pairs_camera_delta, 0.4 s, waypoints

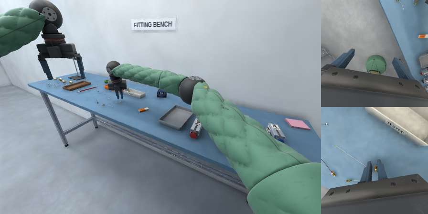R -280 -70 930, -3 76 65, 99 -7 13, 15. L -389 -129 557, -1 88 48, 97 -11 22, 110. Camera 420, 1 -88 -48

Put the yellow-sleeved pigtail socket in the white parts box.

R: position x=+0 y=+20 z=+11 rotation rx=+0.0 ry=-0.2 rz=+0.4 | L: position x=+0 y=+0 z=-1 rotation rx=+0.1 ry=+0.0 rz=+0.0
